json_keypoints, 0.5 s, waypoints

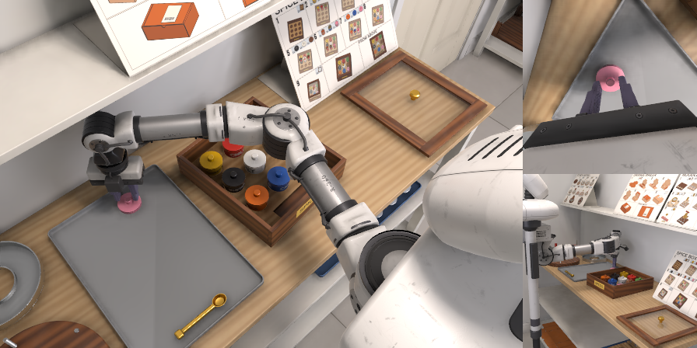R 836 132 42, 0 1 -100, -71 -71 0, 32. Base. Camera 205 351 967, 39 -42 -82, -73 -68 1
{"arm": {"points": [836.3, 130.7, 162.0, 854.0, 150.3, 42.1, 817.5, 113.9, 41.9]}, "base": [0.0, 0.0, 0.000]}

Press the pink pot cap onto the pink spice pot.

{"arm": {"points": [836.3, 130.7, 146.5, 842.8, 139.2, 26.6, 828.7, 125.0, 26.5]}, "base": [0.0, -0.1, 0.000]}
